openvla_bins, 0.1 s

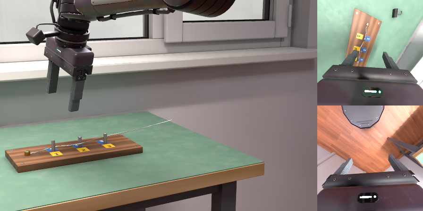R 445 16 857, 0 98 21, -96 -6 28, 110. L -204 -20 1039, -21 88 42, -65 -45 61, 77. Camera 1154, 0 -98 -21

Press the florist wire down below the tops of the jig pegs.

done
